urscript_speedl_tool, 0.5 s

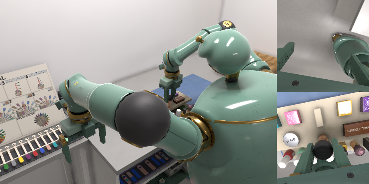R 150 619 970, -1 100 1, 75 0 66, 35. L -161 528 540, 0 100 0, 75 0 66, 110. Base. Camera 745, 0 52 86, 100 0 0

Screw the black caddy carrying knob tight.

speedl(in_tool([0.000, -0.001, -0.001, 0.00, -0.01, 1.71]), a=5) # right
rq_move(255) # right
speedl(in_tool([0.000, 0.000, 0.000, 0.00, 0.00, 0.00]), a=5) # left
rq_move(0) # left
set_base([0.000, 0.000, 0.000])
